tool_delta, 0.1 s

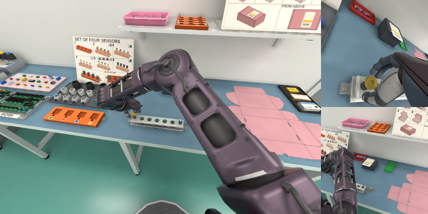R -132 457 395, 0 100 0, 63 0 78, 38, tips 12 14 104, 20 64 105, 4 65 105, -8 34 50, -18 33 45. Base. Head -12 46. Camera 523, 0 72 69, 100 0 0

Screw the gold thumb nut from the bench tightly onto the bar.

R496504484500500496504t501499500i500501500m501503500r500500502l500499504 B500500500
